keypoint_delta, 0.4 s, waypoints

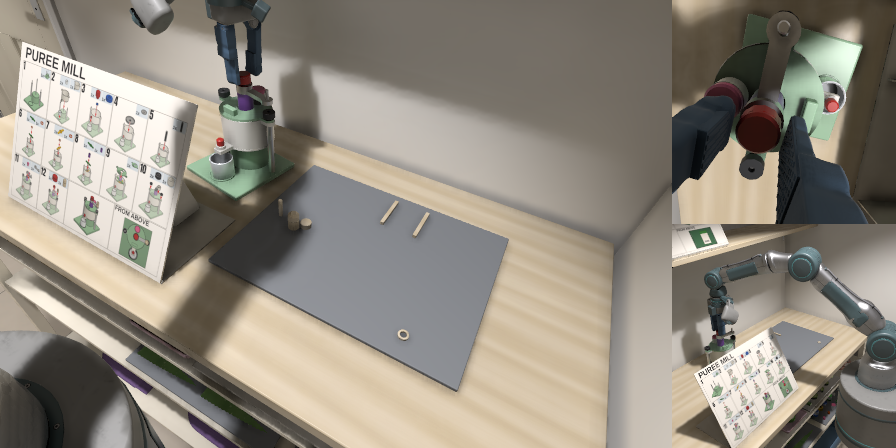R -179 329 777, 0 100 1, -66 1 -75, 35. Base. Camera 546, 4 68 73, 100 -6 0

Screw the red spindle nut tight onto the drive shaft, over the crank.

R514500496451500512551500488 B500500500
